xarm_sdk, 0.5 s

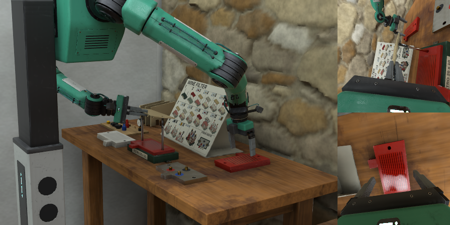R 630 -202 888, 17 0 -99, 0 -100 0, 110. L 358 99 1008, 88 -45 -16, -18 0 -98, 3. Base. Camera -639 -1700 1457, 51 83 -21, 85 -53 0
right.set_servo_cartesian([630.1, -201.6, 888.2, -179.9, -9.6, 0.1])
right.set_gripper_position(850)
left.set_servo_cartesian([358.3, 99.5, 1007.7, -99.5, -4.8, -116.3])
left.set_gripper_position(23)
base.move(0.0, 0.0, 0.0)

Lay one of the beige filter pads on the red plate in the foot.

right.set_servo_cartesian([630.0, -201.5, 888.3, -179.9, -9.6, 0.1])
left.set_servo_cartesian([354.0, 99.6, 1000.0, -99.6, -4.8, -116.3])
left.set_gripper_position(0)
base.move(0.0, 0.2, 0.0)
